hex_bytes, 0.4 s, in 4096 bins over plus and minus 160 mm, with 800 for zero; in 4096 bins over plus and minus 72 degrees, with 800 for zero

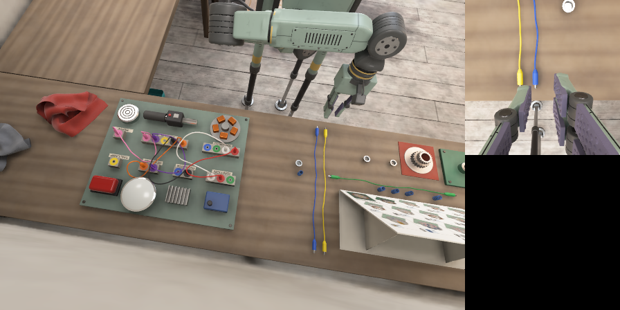R 333 598 375, -3 99 -13, -99 -1 16, 23. Base. Camera 772, 4 94 35, 100 -4 0

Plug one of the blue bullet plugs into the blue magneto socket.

74279DC057F67F47F8CF8800800800
